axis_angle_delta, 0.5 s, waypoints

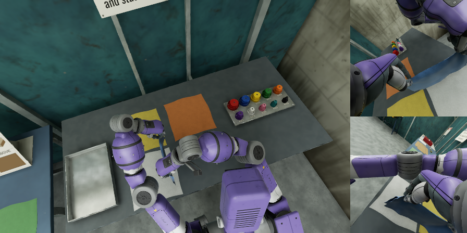R 429 202 177, 0 0 -100, 0 100 0, 0, tips 15 41 125, 23 54 125, 8 53 126, -10 43 55. L 599 202 184, 0 0 -100, 0 100 0, 0, tips 15 -43 122, 17 -57 123, 6 -45 62, -10 -44 55. Base. Camera 252 163 989, 46 -8 -88, -30 -95 -8

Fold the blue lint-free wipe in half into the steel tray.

right position: 0.0 0.1 0.0; gripper: 0.0; thumb: 0.3 2.5 -1.1; index: -0.2 -1.0 -0.4; middle: -0.2 -1.3 -0.7; ring: 0.0 -0.1 0.1
left position: 0.0 0.0 0.0; rotation: -0.96 0.28 -0.04 0.1; thumb: 0.3 -2.0 -0.9; index: 0.4 1.9 -0.9; middle: 0.0 0.0 0.0; ring: 0.0 0.0 0.0
base: 0.7 6.6 0.0
